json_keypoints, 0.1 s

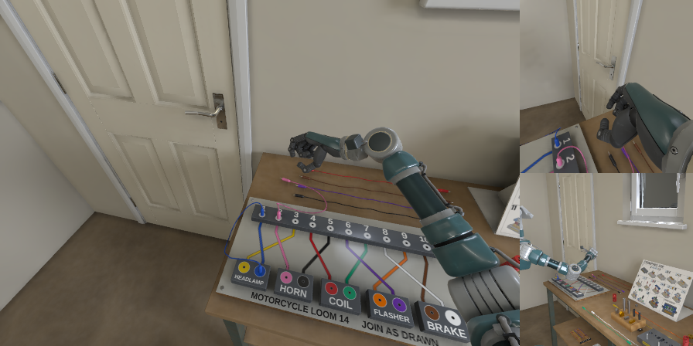R 617 41 1019, -20 60 -77, 70 64 32, 11, tips 17 28 106, 17 66 108, 6 43 74, -10 40 66, -21 39 59. Base. Camera 134 17 1432, 70 18 -69, 24 -97 0
{"arm": {"points": [640.6, -31.9, 1112.0, 606.3, 30.7, 1014.4, 628.0, 50.5, 1024.4], "thumb": [17.0, 28.5, 106.2], "index": [17.4, 65.5, 107.8], "middle": [6.4, 43.4, 74.4], "ring": [-9.8, 39.9, 65.6], "little": [-21.4, 38.6, 59.1]}, "base": [0.0, 0.0, 0.000]}

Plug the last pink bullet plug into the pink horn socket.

{"arm": {"points": [648.1, -36.9, 1108.6, 619.1, 32.3, 1013.7, 644.3, 48.1, 1022.5], "thumb": [17.0, 28.4, 106.2], "index": [17.4, 65.3, 107.8], "middle": [6.6, 43.6, 74.2], "ring": [-9.9, 39.9, 65.8], "little": [-20.7, 38.7, 58.4]}, "base": [0.0, -0.2, 0.000]}
